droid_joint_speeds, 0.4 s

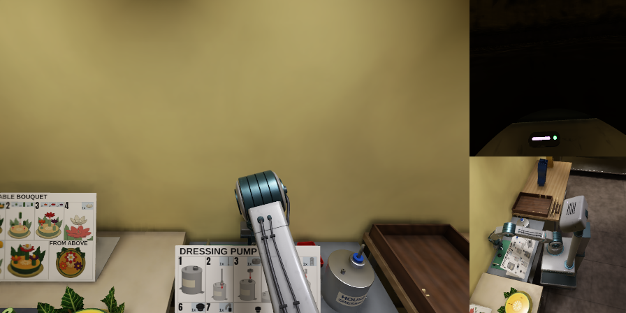R joints -9 57 -15 85 19 41 -7, 646 -6 35, -1 0 -100, -11 -99 1, 20. Torso joints 535. Base. Camera 14 140 813, 87 -9 -48, -11 -99 0

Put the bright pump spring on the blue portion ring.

[0.03, -0.25, -0.04, 0.13, -0.06, 0.12, -0.03, 0.87, 0.000, 0.000, 0.000, 0.000]
